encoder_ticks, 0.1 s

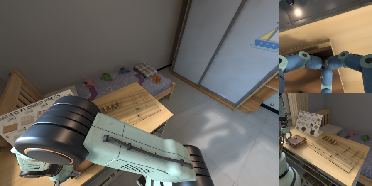R joints -51 43 97 -8 37 15, 319 412 61, 0 -1 -100, 74 68 -1, 8, tips 0 -15 131, 11 4 131, -8 7 131. Torso joints 295. Base. Camera 36 161 751, 57 -43 -70, -60 -80 0
1473,2538,3149,1952,2467,2216,8,0,-15,131,11,4,131,-8,7,131,295,0,0,2048

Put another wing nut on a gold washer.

1474,2537,3153,1952,2462,2545,0,0,-4,124,-3,-4,120,1,-4,122,295,0,0,2048
